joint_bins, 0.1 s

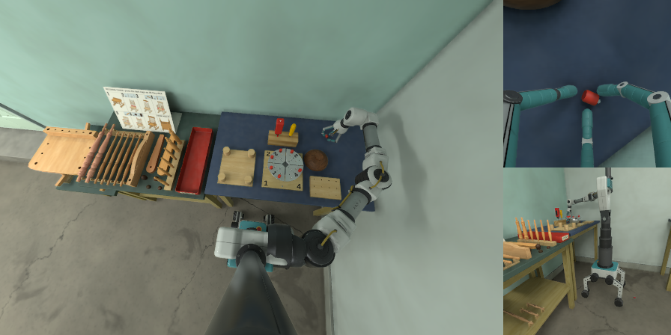R joints 82 48 -86 43 -88 72 158, 725 -448 862, 19 5 -98, 94 29 20, 32, tips 0 -22 199, 20 11 200, -19 11 199. Torso joints 353. Base. Camera 66 -4 1852, 36 4 -93, 11 -99 -1

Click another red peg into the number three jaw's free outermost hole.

128 128 128 127 128 128 128 46 128 128 128 128 128 128 128 128 128 128 128 128 128
